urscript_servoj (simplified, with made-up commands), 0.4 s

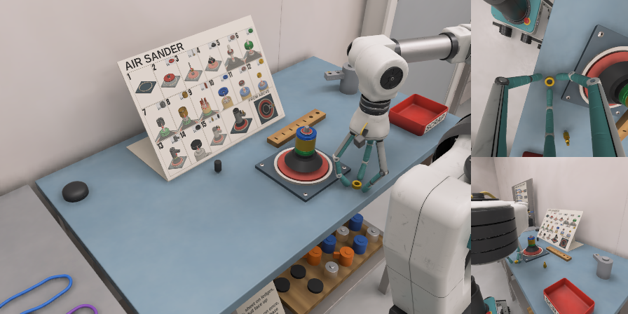R joints 92 72 -86 137 -91 91 -105, 317 -223 16, 0 0 -100, 99 -17 0, 34, tips 0 -24 200, 20 11 200, -20 12 199. Torso joints 283. Base. Camera -90 494 705, 60 -51 -62, -65 -76 -1
servoj([1.5978, 1.2509, -1.5041, 2.3953, -1.5818, 1.5901, -1.8284])
rq_move(205)
set_thumb([0.000, -0.024, 0.200])
set_index([0.020, 0.011, 0.200])
set_middle([-0.020, 0.012, 0.199])
set_torso([0.283])
set_base([0.000, 0.000, 0.0000])

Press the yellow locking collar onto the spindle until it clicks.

servoj([1.5908, 1.2506, -1.5072, 2.3951, -1.5917, 1.5840, -1.8285])
rq_move(215)
set_thumb([0.000, -0.019, 0.200])
set_index([0.016, 0.009, 0.200])
set_middle([-0.017, 0.010, 0.199])
